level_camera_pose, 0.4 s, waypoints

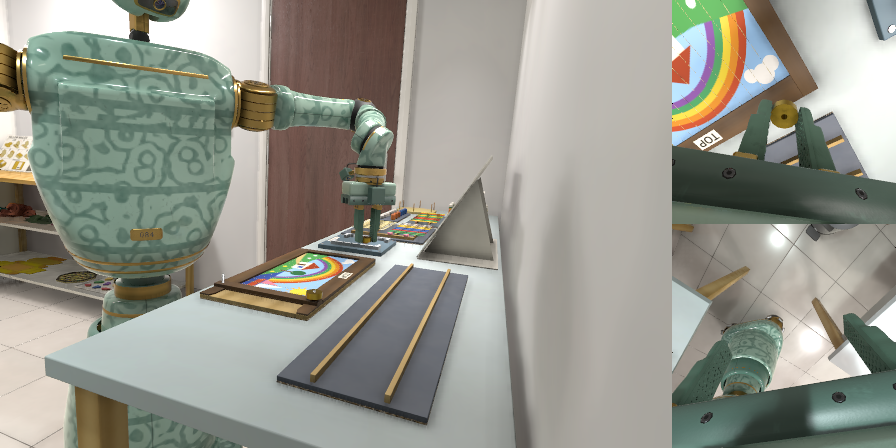R -509 -85 303, 0 100 0, -88 0 -48, 110. L 76 168 871, 0 100 0, 92 0 39, 25. Base. Camera 240, 1 16 99, 100 -5 0
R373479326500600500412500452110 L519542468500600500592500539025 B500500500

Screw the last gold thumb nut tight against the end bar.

L489542443500600500571500570016
